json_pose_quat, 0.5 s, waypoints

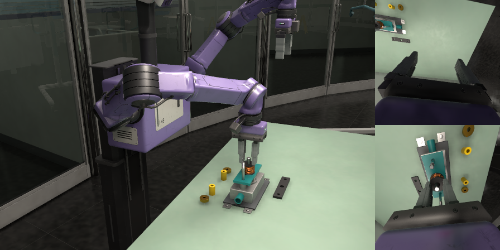R 472 -108 120, 0 0 -100, -100 -4 0, 29. L 475 242 393, 0 0 -100, 0 100 0, 94. Base. Camera 793 -1079 609, -45 82 -35, 88 47 -3
{"right": {"position": [0.472, -0.108, 0.120], "rotation": [0.000, 0.720, -0.694, -0.003], "gripper": 0.029}, "left": {"position": [0.475, 0.242, 0.393], "rotation": [0.000, 0.000, 1.000, 0.000], "gripper": 0.094}, "base": [0.000, 0.000, 0.000]}

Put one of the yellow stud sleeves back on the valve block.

{"right": {"position": [0.418, -0.140, 0.165], "rotation": [-0.002, 0.720, -0.693, 0.001], "gripper": 0.044}}
